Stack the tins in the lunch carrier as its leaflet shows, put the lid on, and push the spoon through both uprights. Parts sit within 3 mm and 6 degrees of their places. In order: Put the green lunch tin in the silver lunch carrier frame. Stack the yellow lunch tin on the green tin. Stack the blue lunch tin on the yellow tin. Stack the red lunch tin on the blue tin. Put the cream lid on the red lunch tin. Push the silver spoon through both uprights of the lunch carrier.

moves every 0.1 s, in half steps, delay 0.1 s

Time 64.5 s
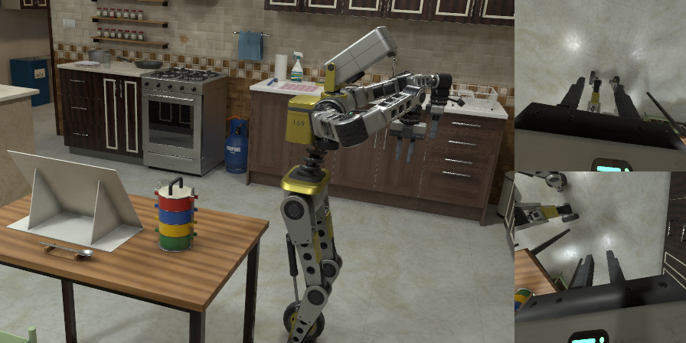C519 R634617645500600500594500465024e578584603 L689617734500600500466500406054e673575804

L497498499500500500500
R498498501 B502500498
L498500501 B503499495
B505500490
B507500485
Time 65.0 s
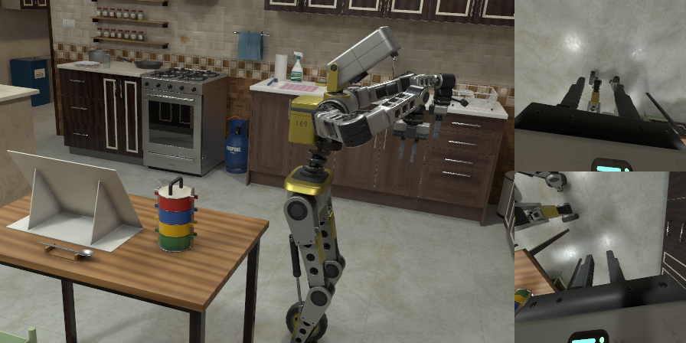C519 R635617644500600500594500465024e581584602 L691617732500600500465500406054e676575802

B509500480
B512500476
B514500472
B515499468
L499500498 B517499463
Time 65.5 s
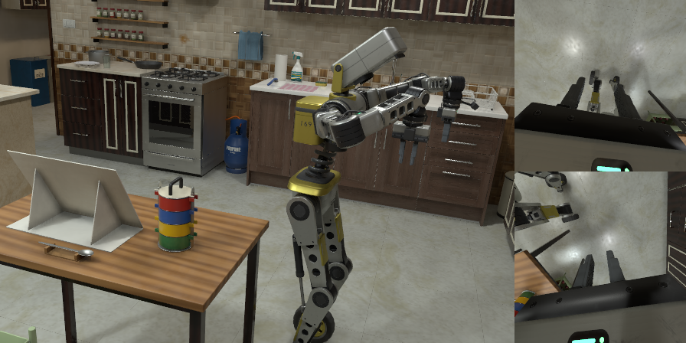C519 R633617636500600500590500456024e575584600 L696617720500600500457500410054e687575792

R497500499 B519499459
B521499456
B523499452
B524499448
B526499445
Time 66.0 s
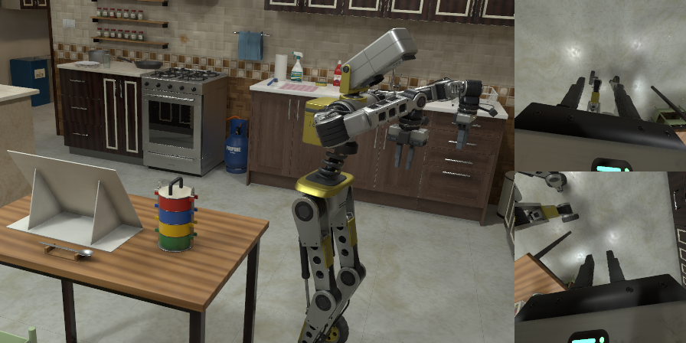C519 R626617623500600500581500442024e564584598 L702617695500600500442500419054e705575768

R499500499 B527499442
L501500499 B529498438
B530498435
B532498432
B533498429
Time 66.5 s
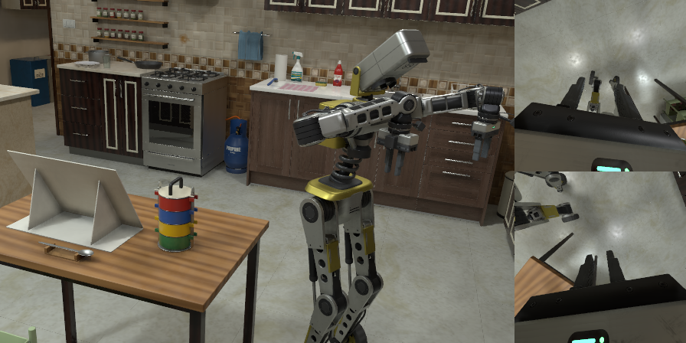C519 R613617607500600500565500424024e547584597 L705617659500600500424500435054e724575731

B534498427
L498500499 B535498425
B536497423
B537497421
B538497420
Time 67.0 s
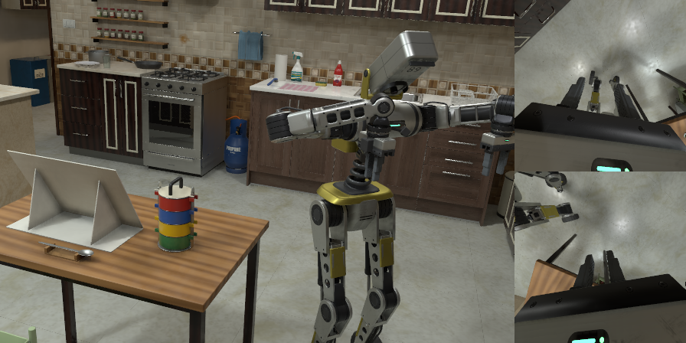C519 R593617593500600500540500408024e527584603 L695617616500600500409500459054e735575680

B538497419
B538497417
B539497416
B540497416
B540497416
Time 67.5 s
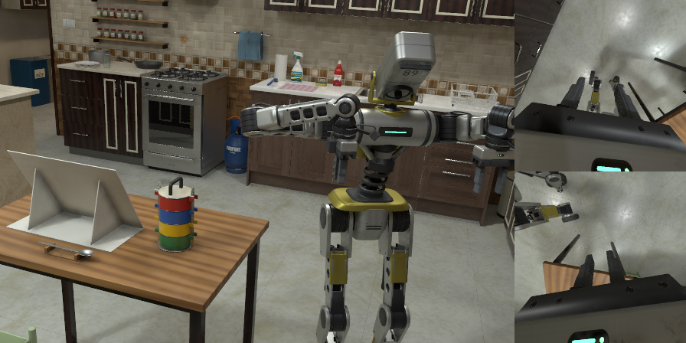C519 R567617585500600500509500400024e507584615 L671617574500600500400500490054e729575622

B539497415
B539497415
B539497415
B539497416
B539497417
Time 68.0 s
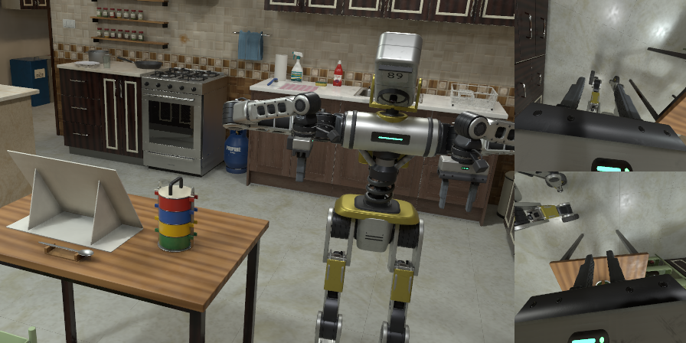C519 R539617585500600500476500403024e492584633 L634617541500600500403500523054e704575568

B539497418
B538497420
B537497421
B536498422
B535498424
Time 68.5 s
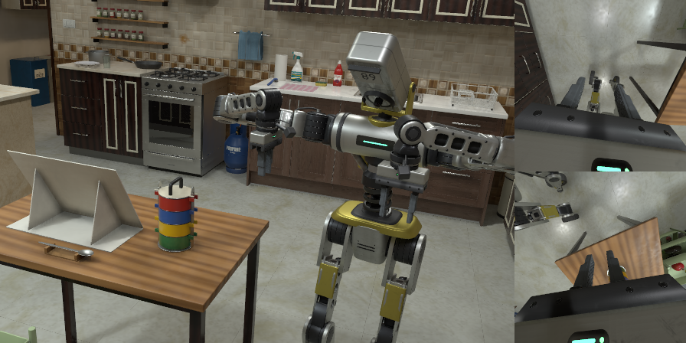C519 R514617594500600500447500415024e484584654 L590617522500600500415500552054e665575526

B534498427
B533498430
B532498432
B531498434
B529498437
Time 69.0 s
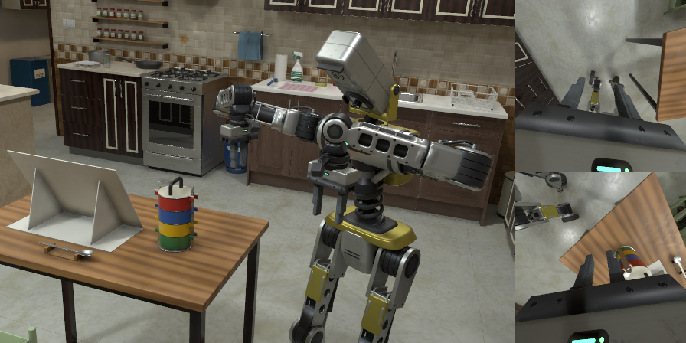C519 R495617608500600500426500433024e483584674 L548617518500600500432500574054e621575500

B528498440
B526499444
B525499448
B523499451
B521499454
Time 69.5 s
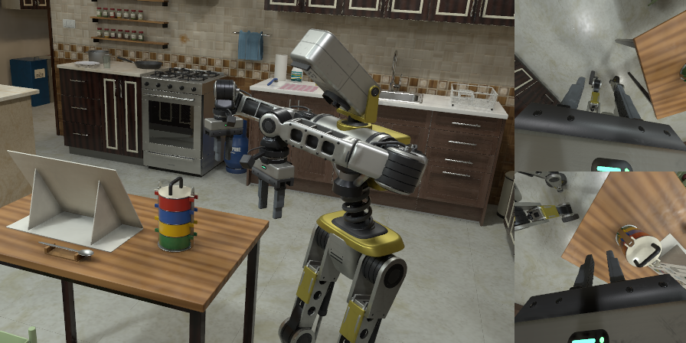C519 R483617622500600500413500451024e486584690 L515617523500600500450500587054e581575490

R500500500 B519499458
B518499463
B516500467
L501500498 B513500471
L502500499 B511500475
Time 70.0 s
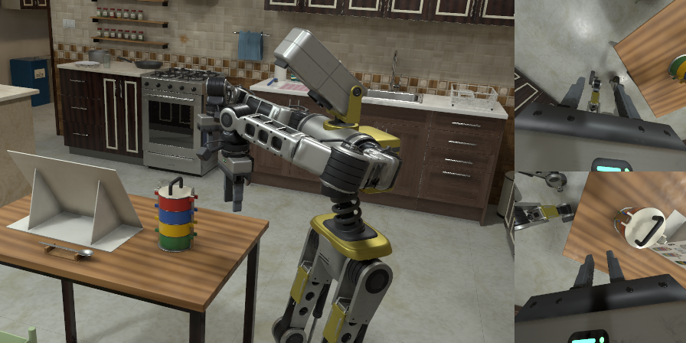C519 R476617633500600500407500464024e490584700 L494617530500600500464500593054e553575488

B510500480
B508500484
R498500498 L500500498 B505500488
B503500493
hold
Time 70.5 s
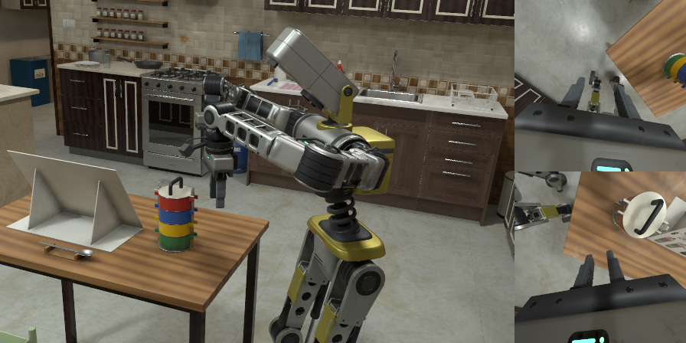C519 R474617638500600500404500470024e492584705 L486617534500600500470500595054e540575488

B501500499
B501500498
B502500496
B502500494
B503500493
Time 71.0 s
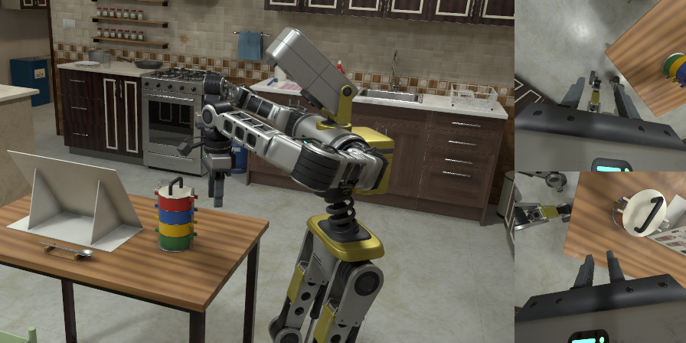C519 R474617639500600500404500471024e493584705 L484617535500600500471500596054e538575488

B504500492
B505500491
B505500490
B505500488
B506500487
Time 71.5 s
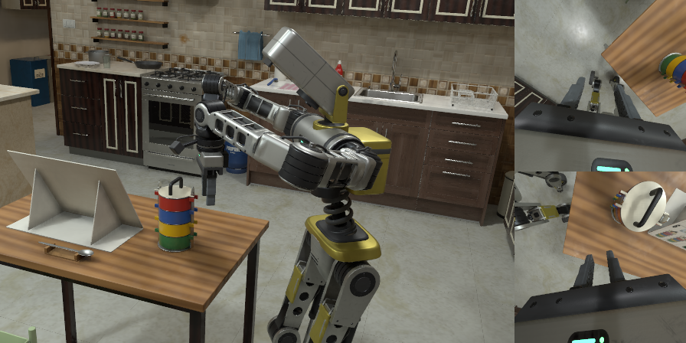C519 R473617642500600500403500475024e494584707 L480617537500600500474500597054e532575489

B507500486
B507500486
B507500485
B507500484
B508499483
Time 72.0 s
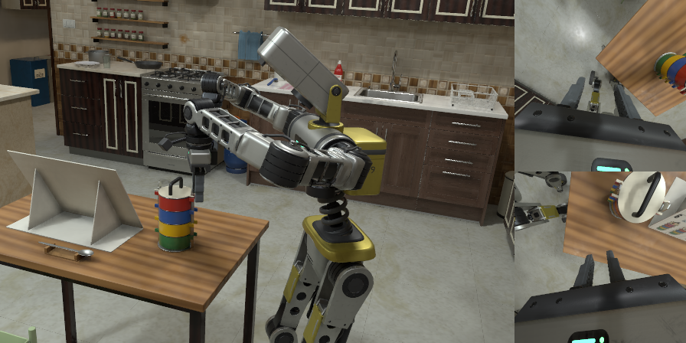C519 R472617646500600500402500480024e496584710 L472617542500600500480500598054e522575490

B508499483
B508500483
B508500483
B508500483
B508500483
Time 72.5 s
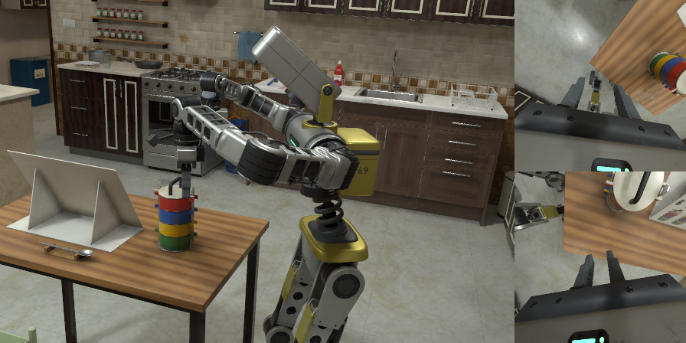C519 R471617652500600500401500487024e499584714 L464617547500600500486500599054e510575493

B508500483
B508500484
B507500484
B507500485
B507500486
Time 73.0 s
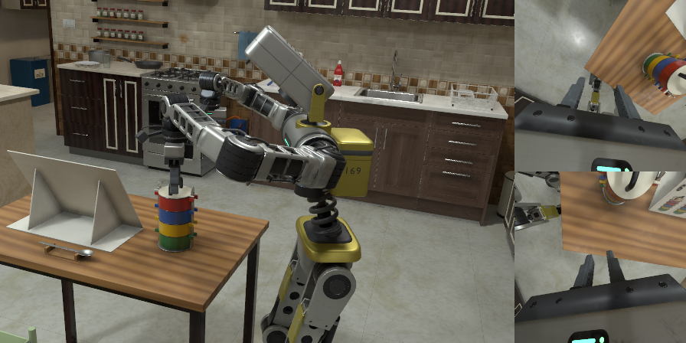C519 R470617657500600500400500493024e502584718 L456617553500600500493500600054e499575496

B506500487
B505500487
B505500488
B505500490
B505500492
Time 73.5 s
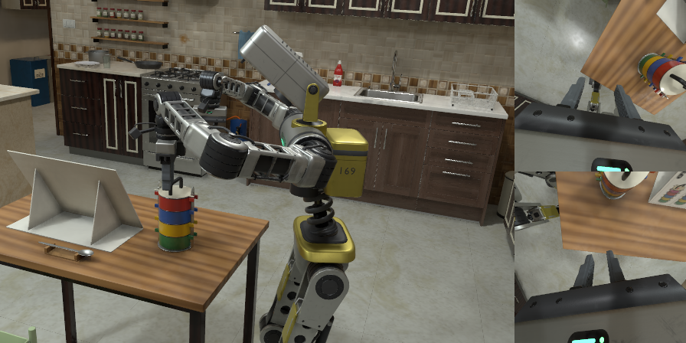C519 R469617662500600500400500498024e505584720 L451617558500600500498500600054e490575499

B504500493
B503500493
B502500495
B501500497
hold
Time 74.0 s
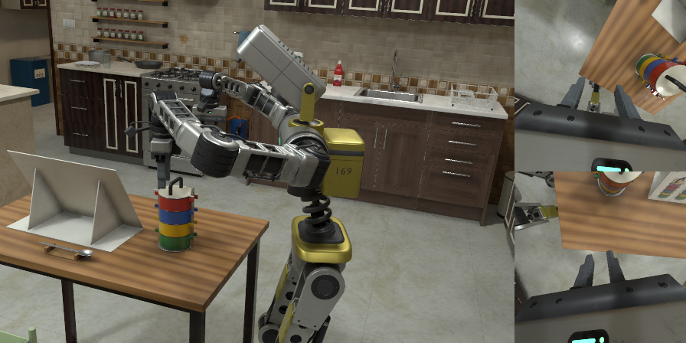C519 R469617664500600500400500501024e506584722 L448617561500600500500500600054e486575501

hold
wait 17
B500500498
B500500490
B500500478
R500500502 L500500502 B500500465
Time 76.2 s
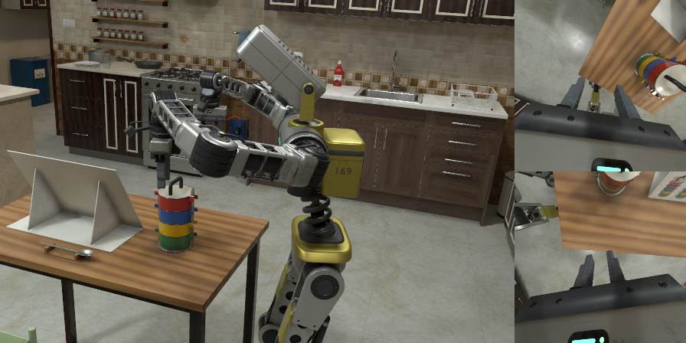C519 R470617665500600500400500502024e508584722 L448617562500600500501500600054e484575502

B500500454
L500500502 B500500445
R502500501 B500500438
L499500502 B500500432
B500500428
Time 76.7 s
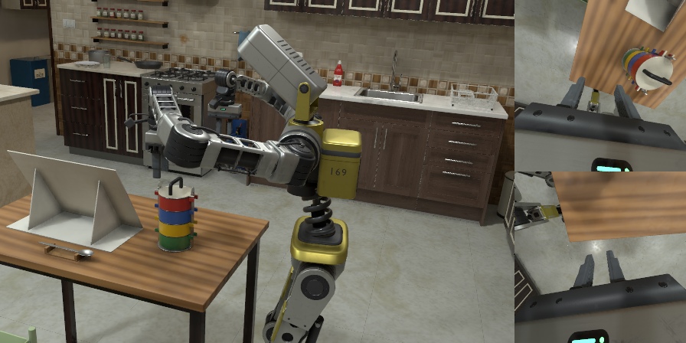C519 R483617679500600500402500520024e531584729 L442617583500600500520500598054e467575516

B500500425
B500500425
B500500428
B500500432
B500500438
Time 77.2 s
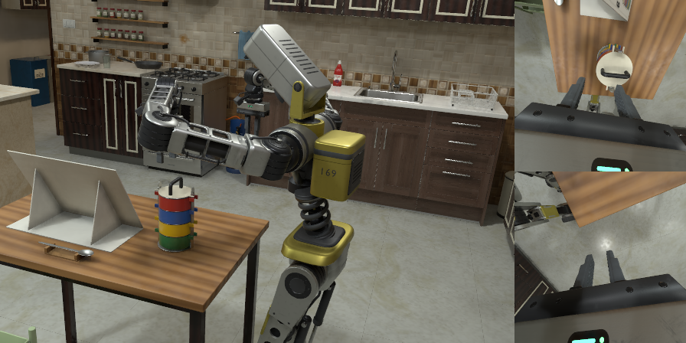C519 R508617696500600500412500547024e568584730 L442617616500600500547500588054e446575545

B500500446
B500500456
L500500497 B500500467
R497500500 B500500478
B500500490
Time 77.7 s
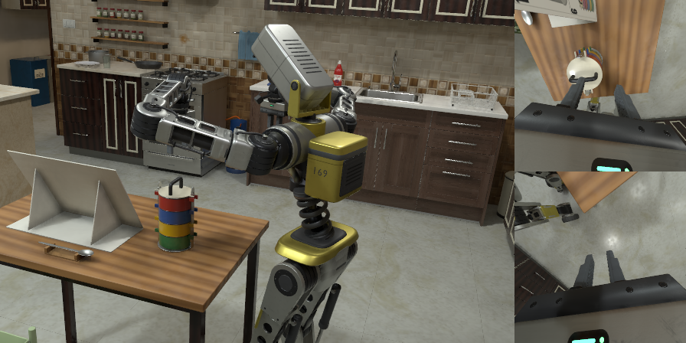C519 R528617703500600500423500563024e593584725 L447617637500600500563500578054e438575567

L499500499
R499500499
hold
hold
E501500
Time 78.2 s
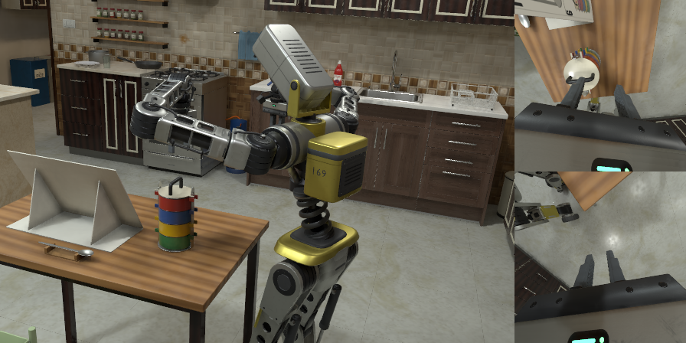C519 R529617704500600500424500565024e594584724 L447617638500600500564500577054e437575568

E514497
E541493
E574487
E601482
E614480
E609481
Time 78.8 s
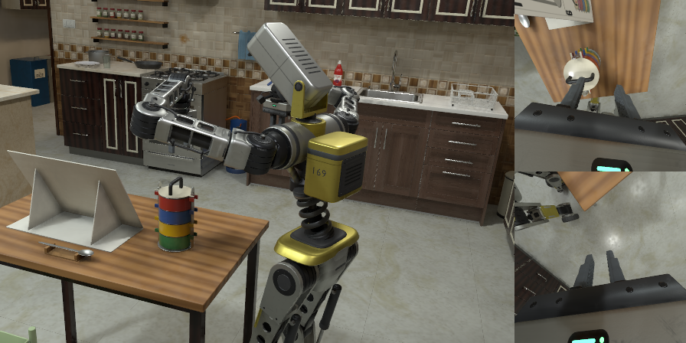C519 R529617704500600500424500565024e594584724 L447617638500600500564500577054e437575568

E586485
E552491
hold
hold
hold
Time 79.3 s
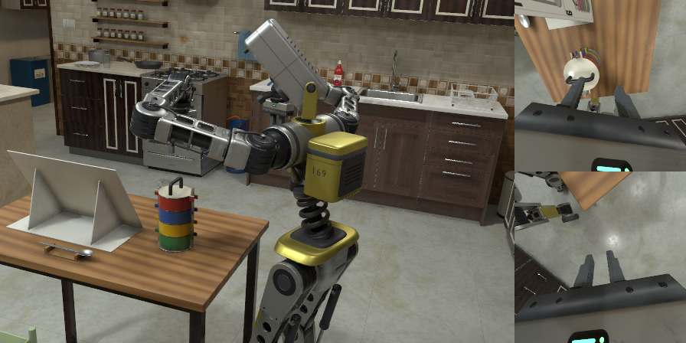C519 R529617704500600500424500565024e594584724 L447617638500600500564500577054e437575568

hold
hold
hold
L492502487
L482508472500498500500
L469522452500494500500
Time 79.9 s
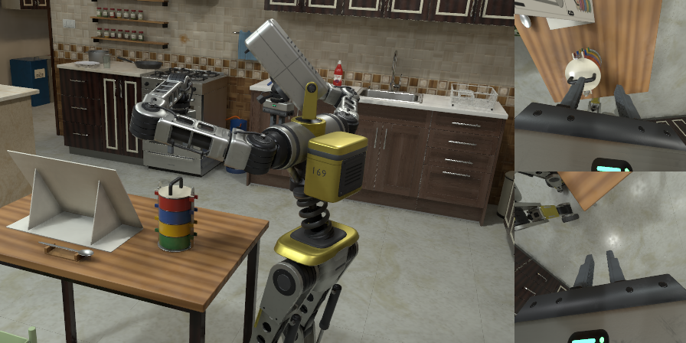C519 R529617704500600500424500565024e595584724 L446617636500600500564500577054e437576567

L457536435500492498500
L447546424499492496500
L442554417498492498500
L440556415498490498500
L436558418500490498500
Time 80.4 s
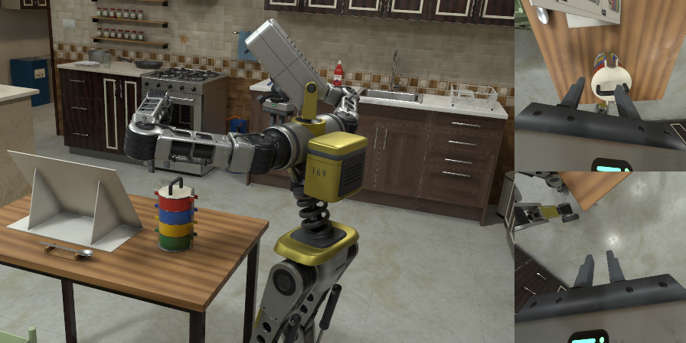C519 R529617704500600500424500565024e595584724 L433629617502600500558499582054e438584548

L435560422500490498500
L434562426497490496500
L432564430497490496500
L429566437498488498500e513510476
L424570448498486498500
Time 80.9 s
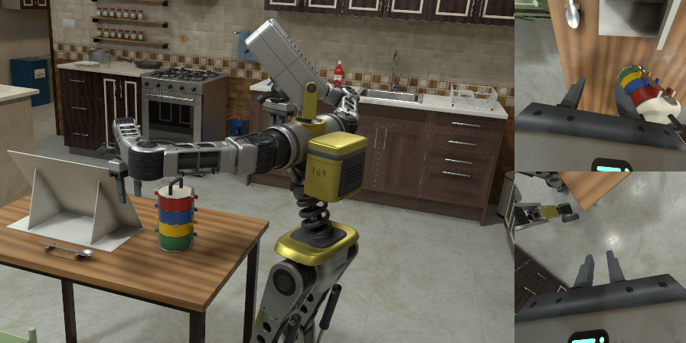C519 R529617704500600500424500565024e595584724 L415646595505600499549498587054e443592532

L420574460498486498500
L418580479498486498500
L419580495498486498500
L426576502498488498500
L434570505498488498500
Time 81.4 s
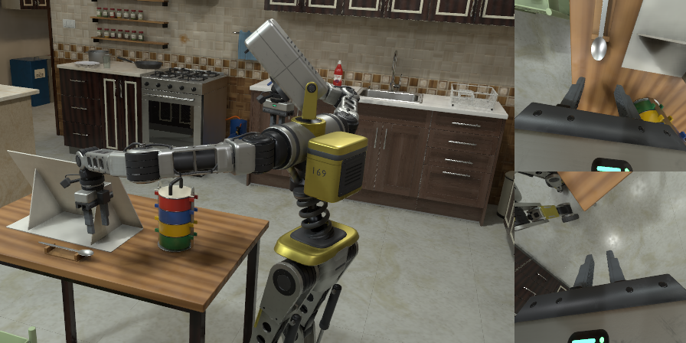C519 R529617704500600500424500565024e595584724 L393668587509600498537499593054e440596539

L454556506498492498500
L474540505498496500500
L491520505500498502500
hold
hold
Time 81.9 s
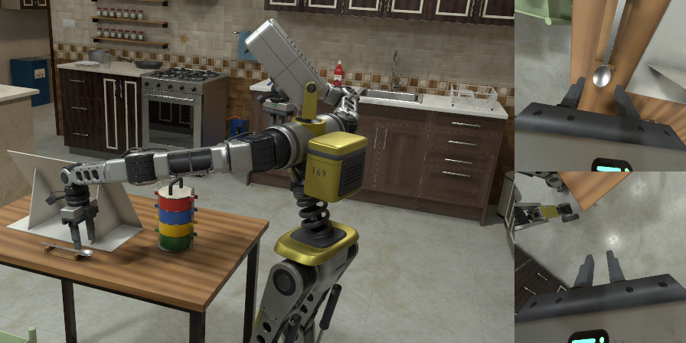C519 R529617704500600500424500565024e594584724 L384679588510599497532500595054e437603552

hold
hold
L500514502
L500530502500498500500
L500536502
L498534502
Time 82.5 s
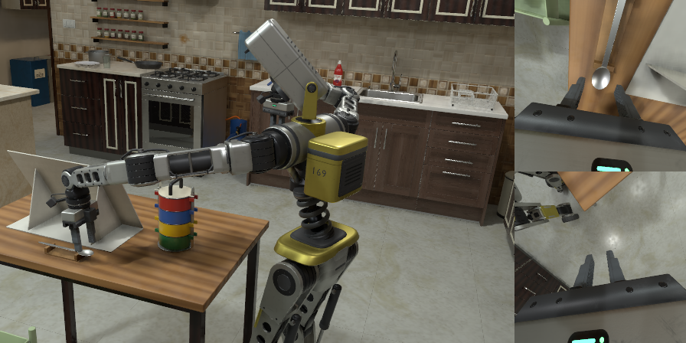C519 R529617704500600500424500565024e594584724 L384682588510599497532500595054e437605553

L500532502
L500526502
L500514500
hold
hold
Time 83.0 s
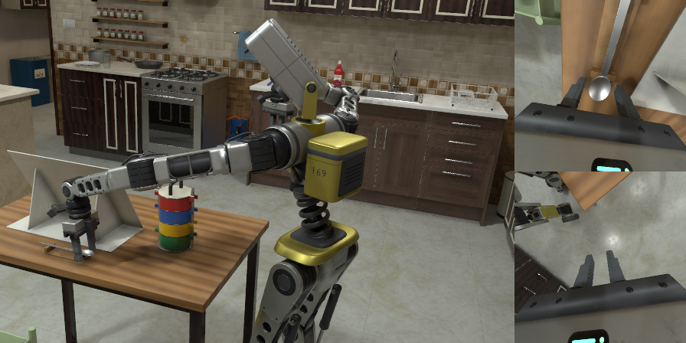C519 R529617704500600500424500565024e594584724 L384690588510599497531500595054e437609556

L500500500500500500460
L500500500500500500460
L500500500500500500460
L500500500500500500490
L500500500500500500490
L500500500500500500490
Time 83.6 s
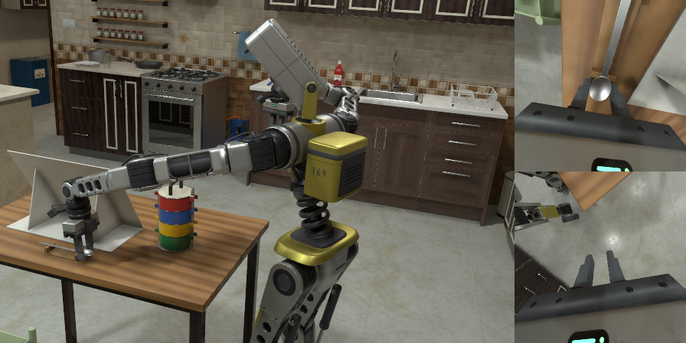C519 R529617704500600500424500565024e594584724 L384690588509600497531500595035e437609556

hold
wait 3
L500476500
L500450502
L500420502
L500398502500502500500
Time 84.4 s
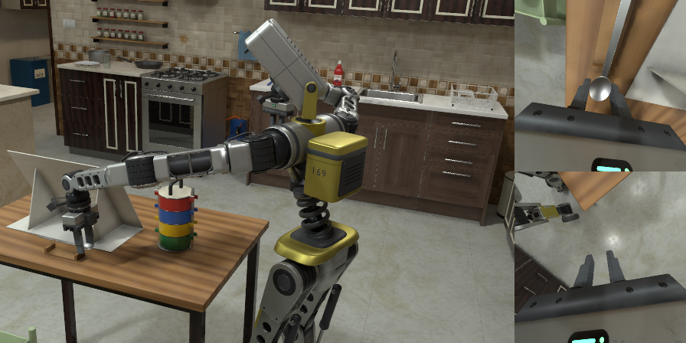C519 R529617704500600500424500565024e594584724 L384682588509600497531500595035e437606554

L499382504500504500500
L499378506500506500500
L501378510502510500500e501448496
L502380514502514500500
L501380520502520500500
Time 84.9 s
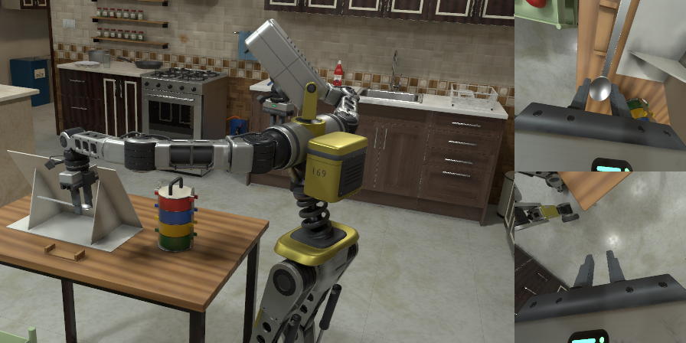C519 R529617704500600500424500565024e594584724 L384649590508600498537499593035e437592548

L501382526502526500500
L503386536502536500500
L502396546502546502500
L503418556504554501500
L504442562504560501500
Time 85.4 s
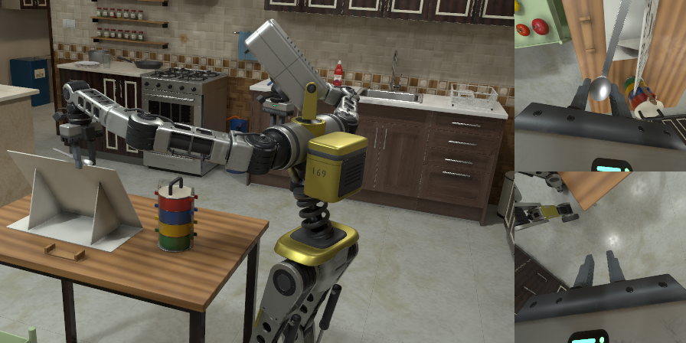C519 R529617704500600500424500565024e594584724 L384618600507600498567497575035e436580557

L503466564504564503500
L503486566504564503500
L503504564504564503500
R496502499498500500500 L502514562504564503500
R480510487492498501500 L502518560504562503500
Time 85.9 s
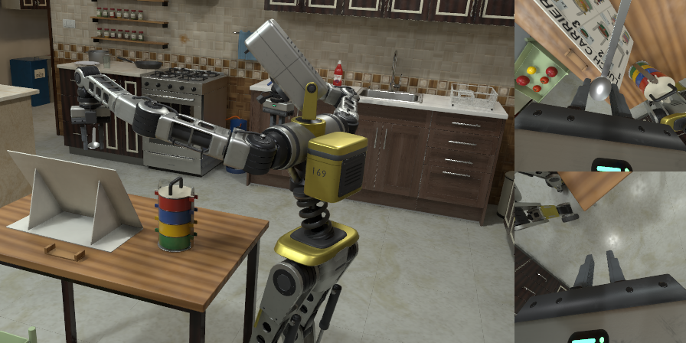C519 R529617704500600500424500565024e594584724 L385613618503600499597497522035e437576574

R458520473484494504500 L503520556503562504500
R430532459477492509500 L503522554503564504500
R408542448469490512500 L503524550503564504500
R397548439466488515500 L502526546503564504500
R393548438464486517500e426530502 L502526542501564504500
